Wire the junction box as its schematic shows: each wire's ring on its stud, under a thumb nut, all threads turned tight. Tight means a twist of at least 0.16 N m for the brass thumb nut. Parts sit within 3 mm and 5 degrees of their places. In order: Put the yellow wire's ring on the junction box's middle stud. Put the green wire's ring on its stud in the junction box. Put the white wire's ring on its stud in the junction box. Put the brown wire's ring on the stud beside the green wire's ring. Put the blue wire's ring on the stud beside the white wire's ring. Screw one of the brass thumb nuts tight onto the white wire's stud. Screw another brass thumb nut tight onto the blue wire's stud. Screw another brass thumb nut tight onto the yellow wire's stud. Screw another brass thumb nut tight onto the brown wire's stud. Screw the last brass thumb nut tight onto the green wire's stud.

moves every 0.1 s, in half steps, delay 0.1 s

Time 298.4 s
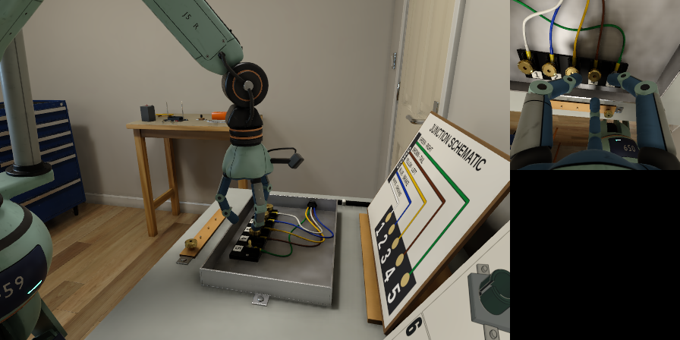C517 R494569393500600500442500419049t500467647i528516647m472516647e434446383

R464500494500408500500
R462500493500400500500m499501500
R457500493500396500500
R457500493500394500500
R457500493500394500500
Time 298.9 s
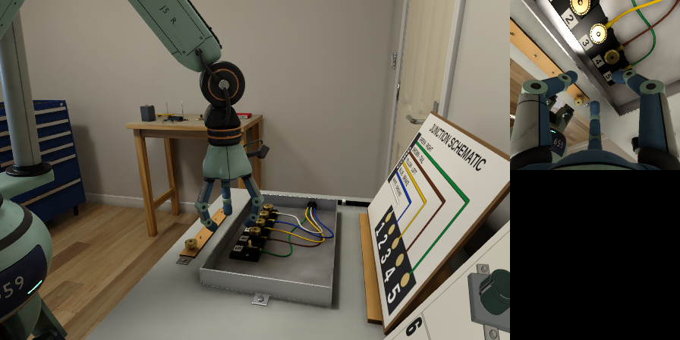C517 R484569391500600500526500404059t500462647i533519647m467519647e429441382

R457500493500394500500
R457502493497392501500
R457500493497394501500
R459500494499398502500
R464502494500408500500
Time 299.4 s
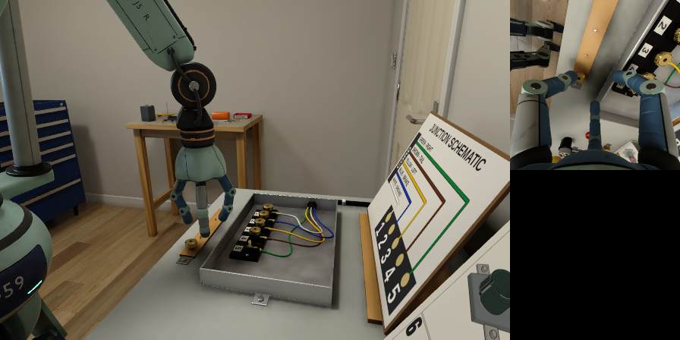C517 R473569390500600500595500469059t500462647i533519647m467519647e423436381

R470506494500424500500t500507500i494497500m506497500
R478508495499444502500t500503499i497499499m502499499
R486510498499462502500t500508498i491495497m509495497
R494508500500482500500t500506500i495497500m504497500
R498504499500494500500t500504501m503498501
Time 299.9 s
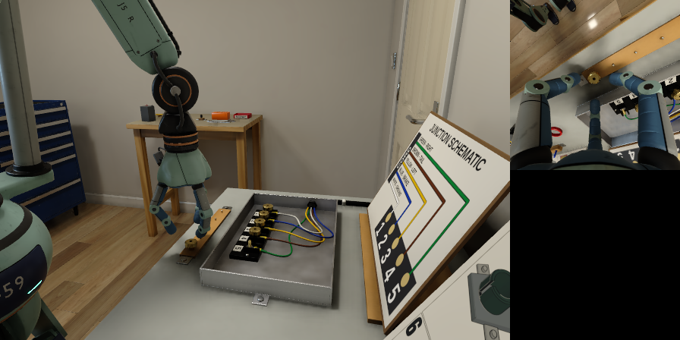C517 R466571389500600500597500524046t500469646i526515645m473516645e420434380

R500502500t500503500i498499501m502499501
Rt500503500i497498500m504498500
Rt500506498i493496498m506496498
Rt500502500i499499500m502499500
Rt500505499i494496498m506497498
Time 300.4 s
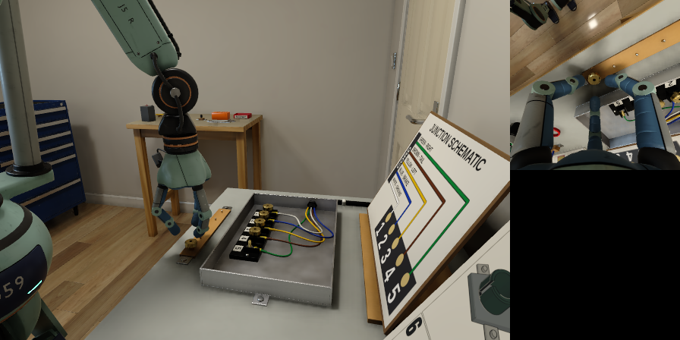C517 R466571389500600500597500525033t500475646i521512646m478512646e421435380

Rt500499501i502501501m499501501
R500502500
Rt500497501
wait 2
R501502498
R501508498
R501516498
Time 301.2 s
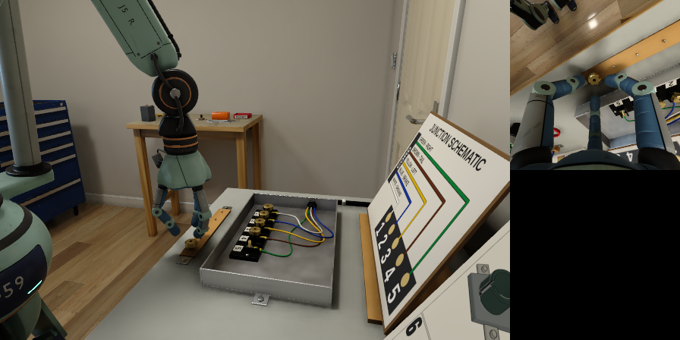C517 R466571388500600500597500525035t500474647i522513647m478513646e421435380

R498522499
R498524499
R500522500
R502516501
R500512500
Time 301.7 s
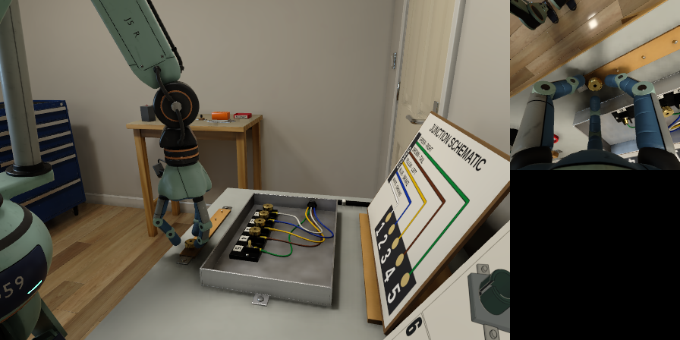C517 R466577388500600500597500525035t500474647i522513647m478513646e425438380

hold
hold
Rt500505500i496498500m504498500
hold
Rt500505500i495498500m504498500
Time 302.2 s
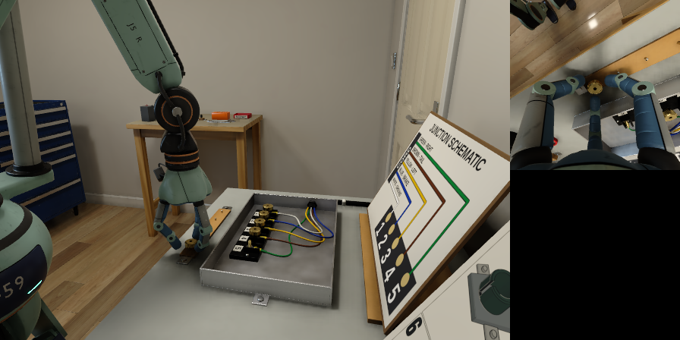C517 R466578388500600500597500525034t500475647i522512647m478513646e426439381

Rt500505500i495497500m504497500
Rt500505500i496497500m504497500
Rt500505500i496497500m504497500
Rt500505500i495497500m504498500
Rt500503498i496497498m504498498
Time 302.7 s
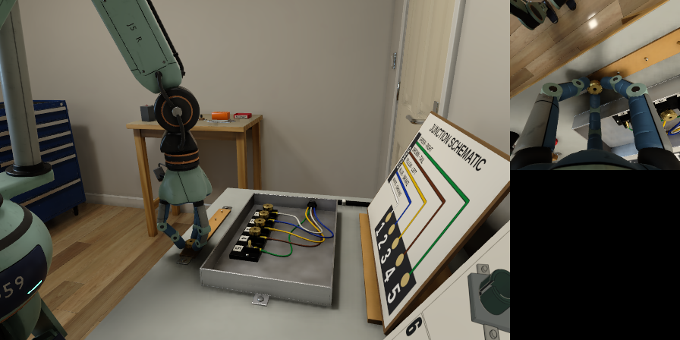C517 R466578388500600500597500525019t500483647i515509647m484509647e426439381

Rt500508496i490494494m510494495
Rt500512493i484491489m516491490
Rt500513493i484491490
Rm516491491
Rt500512494
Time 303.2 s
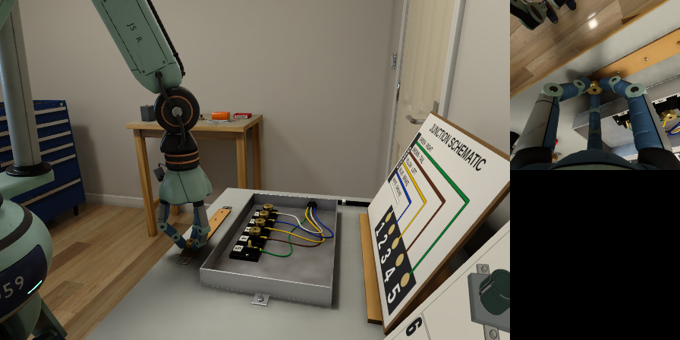C517 R466578388500600500597500525016t500484646i514508646m485508646e426439381

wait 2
R500496500
R500488500
R500478500
R500470500
R503464499500492500500
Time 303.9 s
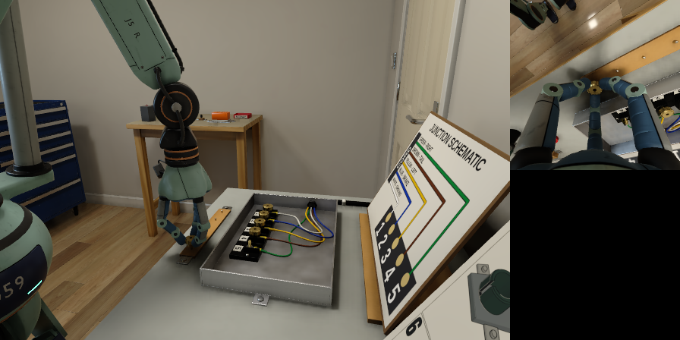C517 R466576388500600500597500525016t500484646i514508646m485508646e424437380

R507462499500478500500
R514466497500460500500
R523472496500442500500
R529482497500420500500
R535490495500404500500
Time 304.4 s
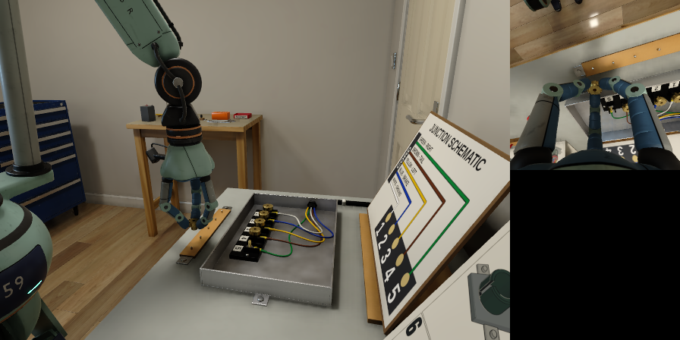C517 R469567388500600500589500545016t500484646i514508646m485508646e419433379

R539496494498394499500
R539500494498390499500
R539500494500390500500
R539500494500390500500
R539500494498390499500
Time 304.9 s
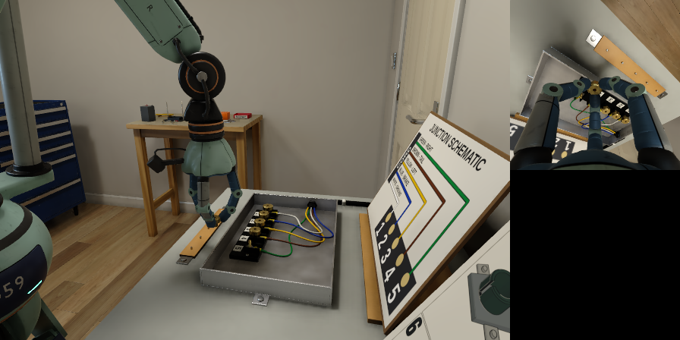C517 R479565386500600500507500600016t500484646i514508646m485508646e423436379

R539500494498390499500
R539500494499390497500
R537500494500392500500i485492492m516490490
R533500494500406500500
R528502496501422498500
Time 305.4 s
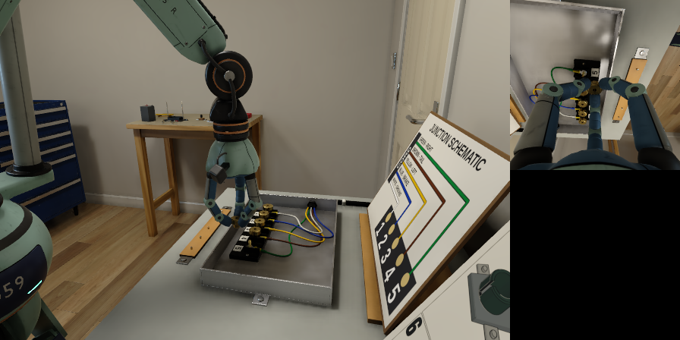C517 R490565385500600500419500558016t500484646i514508646m485508646e429441379

R520504498499442497500
R514504497498462499500
R507502499500480500500
hold
R500500500
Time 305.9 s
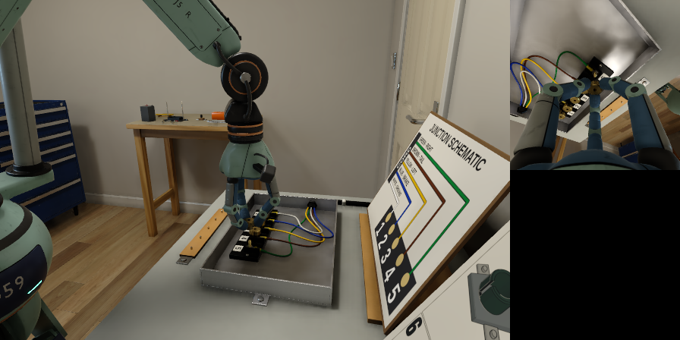C517 R495566384500600500401500514016t500484646i514508646m485508646e432444378

hold
R500502500
hold
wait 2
R500500500500498500500
hold
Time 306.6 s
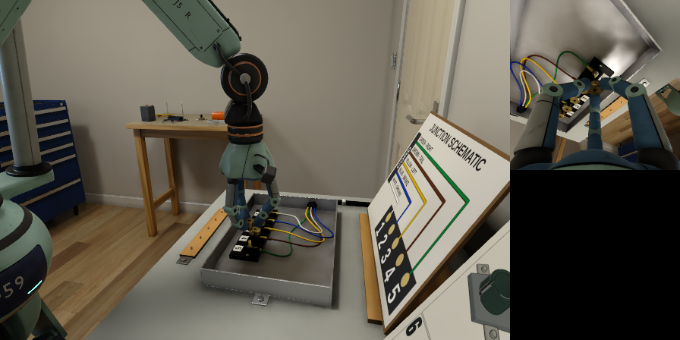C517 R495566384500600500401500514016t500484646i514508646m485508646e432444378

hold
R500502500
R501506498
R501512498
R499516497
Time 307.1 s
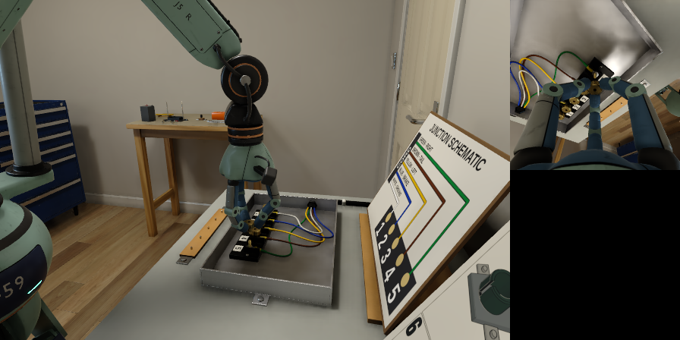C517 R495567384500600500401500513016t500484646i514508646m485508646e432444378

R498518499
R500518500
R500516500
R500512500
R500510500
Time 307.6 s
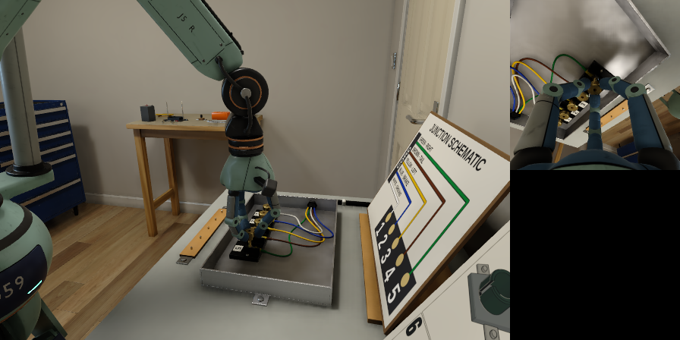C517 R495572384500600500401500513016t500484646i514508646m485508646e435446378

R500510500
R500510500
R500510500
hold
R500502500
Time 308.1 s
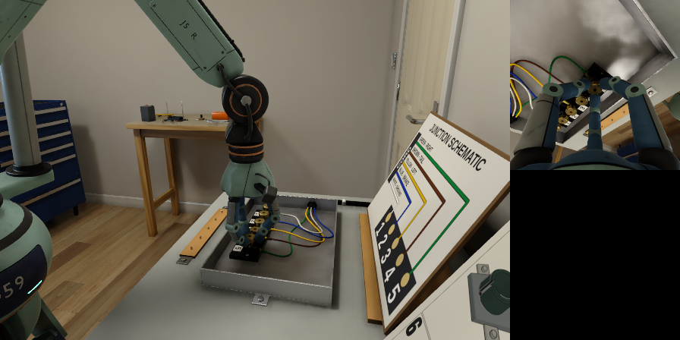C517 R495574384500600500401500513016t500484646i514508646m485508646e436448378

hold
hold
R500500500500546500500t499511495i487492493m515492491
R500500500500592500500t499510496i488493494m515492492
R500500500500610500500m514492492
R500500500500612500500t499509496i488493494
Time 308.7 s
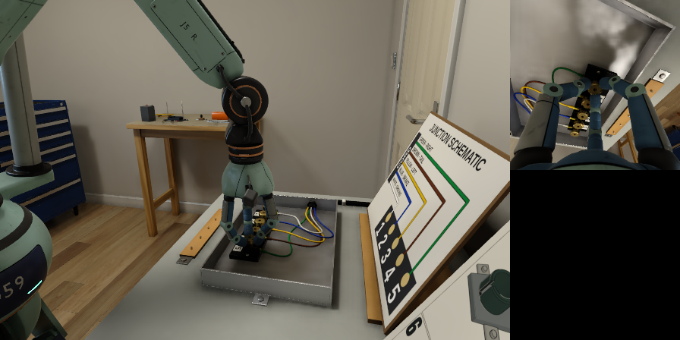C517 R495575384500600500416500554017t500484646i514508646m486509646e436448378

R501500498502612501500m512491493
R501500498502612501500i488494494
R501500498500610500500
R501500498500610500500
R501500498500612500500m511491493
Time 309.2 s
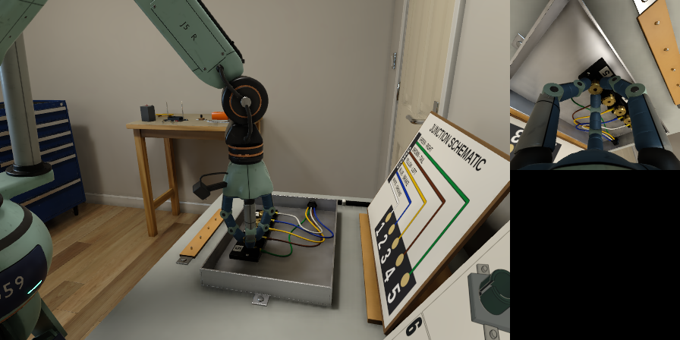C517 R495575384500600500503500600017t500485646i515508647m486509646e436448378

R501500498500614500500
R501500498500612500500
R501500498502610501500
R501500498502612501500
R501500498500612500500
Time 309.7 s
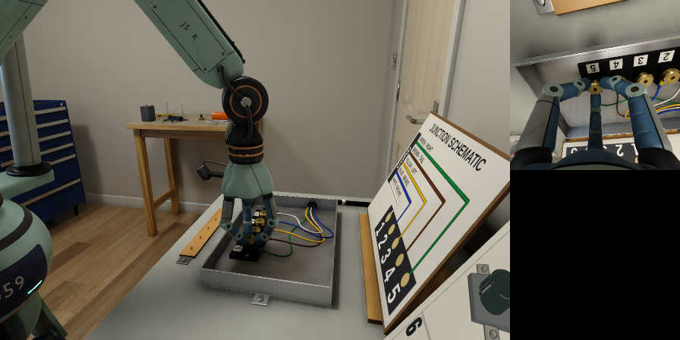C517 R495575384500600500588500548017t500485646i515508647m486509646e436448378

R501500498500612500500
R501500498500612500500t500508496i486498494m510490494
R501500498500612500500
R501500498500612500500
R501500498500612500500
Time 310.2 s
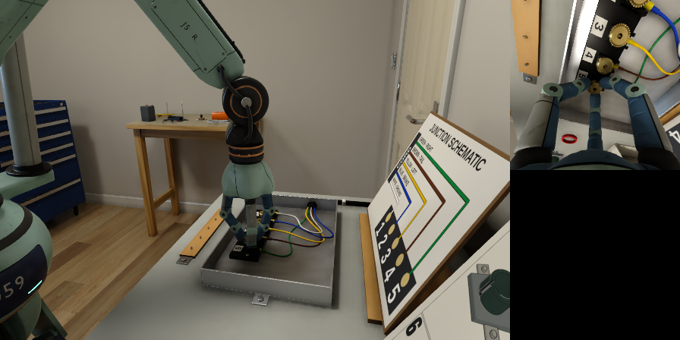C517 R495575384500600500586500449017t500484646i515508647m486509646e436448378

R499500497500612500500
R499500497500610500500
R499500497500612500500
R499500497500612500500
R499500497500612500500
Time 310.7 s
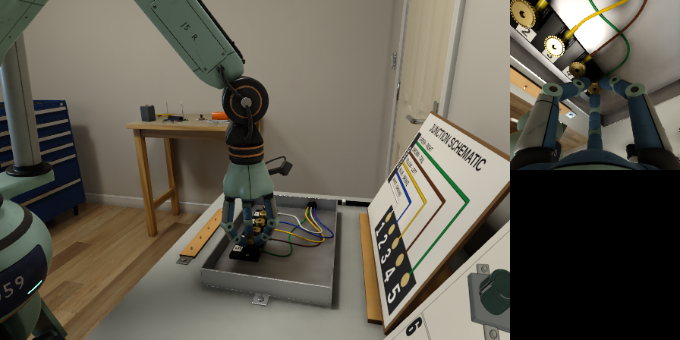C517 R495575384500600500500500400017t500483647i514508646m486508646e436448378

R500500500500612500500
R500500500500612500500
R500500500502612501500
R500500500502604501500t500510496i489495495m511492494
R500500500500564500500
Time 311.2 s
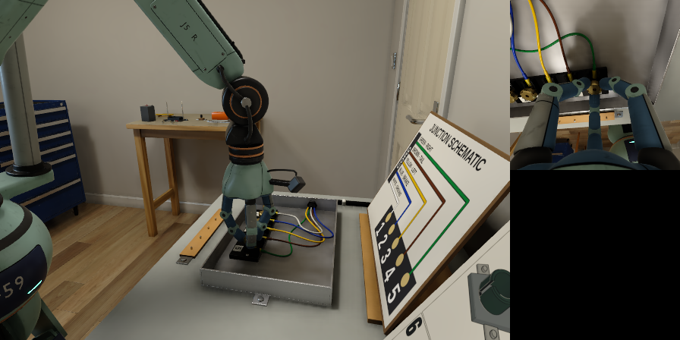C517 R495575384500600501414500449017t500484646i514508646m485508646e436448378

R500500500498524499500
Rt500508496i491495495m510493494
Rt500506497i493496497m508494496
Rt500505498i495497498m506495497
Rt500502499i498499499m502498499
Rt500499500i501501500m499500500
Rt500498500i502502500m498501500
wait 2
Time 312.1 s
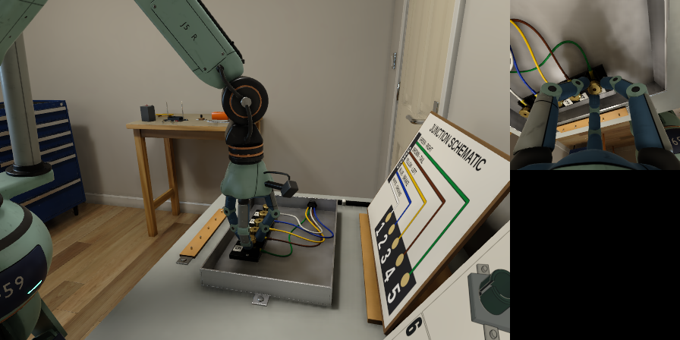C517 R495575384500600500406500467021t500482647i516510647m483509646e436448379

R500498500500492500500
R499492502500454500500t500499500m501500500
R498486504500414500500i501500500
R499490502500392500500
R500498500500390500500m500501500
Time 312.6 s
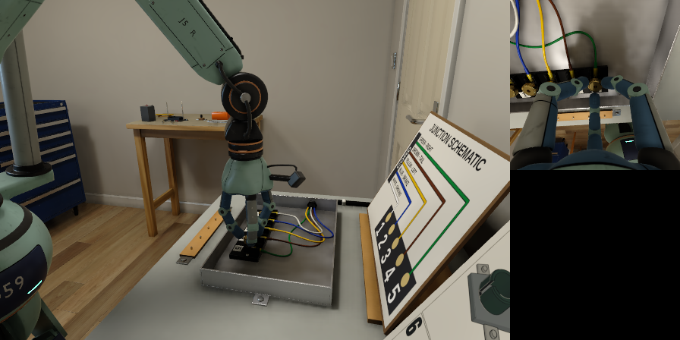C517 R495573384500600500429500430023t500481647i517510647m483509646e435447379

R500500500500390500500
R500500500498390499500
R500500500498388499500
R500500500499390502500
R500500500499390502500
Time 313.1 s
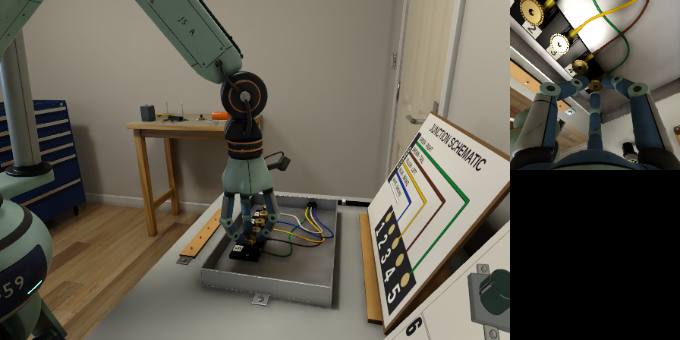C517 R495573384500600500514500401023t500480647i517510647m483510646e435447379

R500500500500388500500
R500500500500388500500
R500500500500388500500
R500500500500388500500
R500500500500388500500
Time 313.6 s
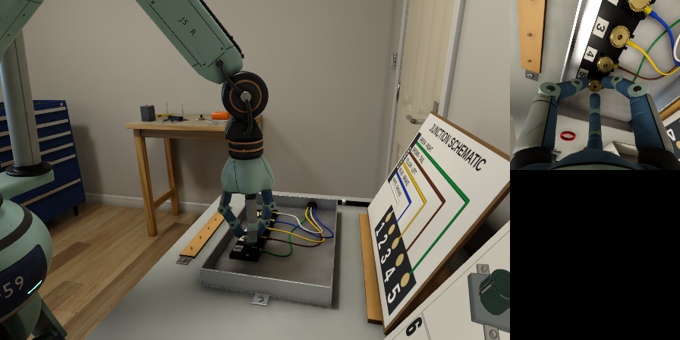C517 R495573384500600500596500471023t500480647i517510647m483510646e435447379

R500500500498390499500
R500500500498388499500
R500500500500388500500
R500500500500388500500
R500500500498390499500
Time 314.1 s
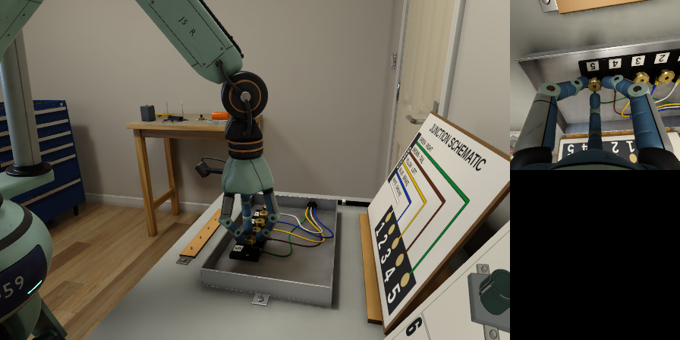C517 R495573384500600500573500568023t500480647i517510647m483510646e435447379

R500500500498388499500
R500500500500388500500
R500500500499388502500
R500500500498388499500
R500500500498390499500
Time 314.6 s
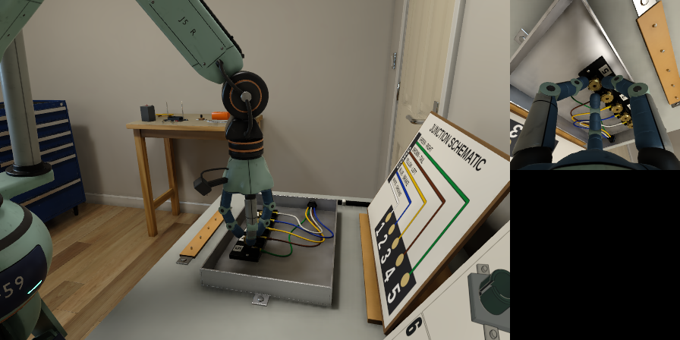C517 R495573384500600500478500598023t500480647i517510647m483510646e435447379

R498500499500390500500
R500502500500390500500
R500506500500388500500
R500510500498396499500
R500508500498436499500
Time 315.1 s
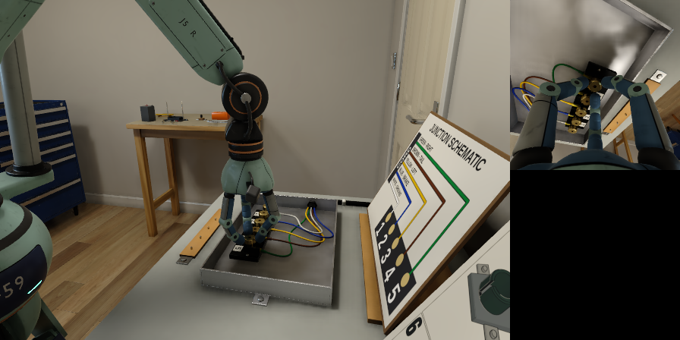C517 R495574384500600500405500531023t500480647i517510647m483510646e436447379

R500502500500478500500
hold
R500500500500500500500
Rt500505500i496497500m504498500
hold
Rt500501500i495497500m504497500
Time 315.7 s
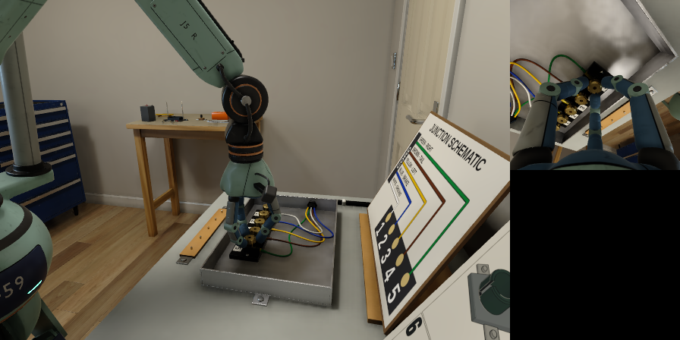C517 R495574384500600500401500513022t500481647i517510647m484510646e436448379

Rt500502499i498499499m501499499
Rt500506497i493496496m506496497
R500500500t500511495i489494493m510494494
R500500500500508500500t500512495i487492493m512493494
R500498500500546500500
R500498500500586500500
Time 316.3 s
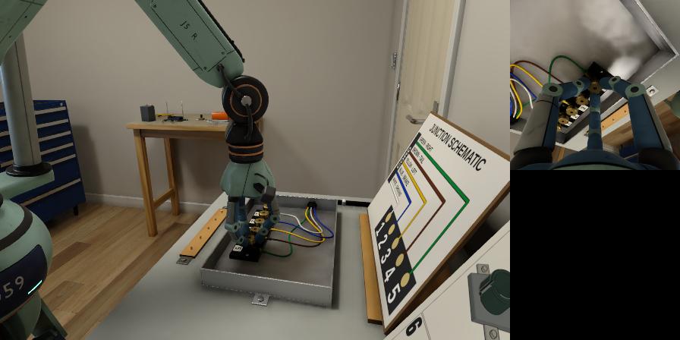C517 R495574384500600500401500515017t500483647i514508646m486508646e436448379

R500500500500608500500m511494494
R498500499502610501500
R498498499502612501500
R499498502500612500500
R499500502500610500500
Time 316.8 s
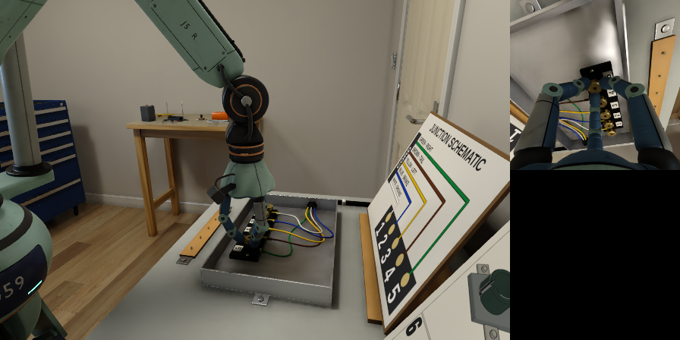C517 R495574384500600500463500593017t500483647i514508647m486508646e436448379

R497500501500610500500
R498498499500612500500
R500498500500610500500
R499500502502610501500
R499500502503612499500
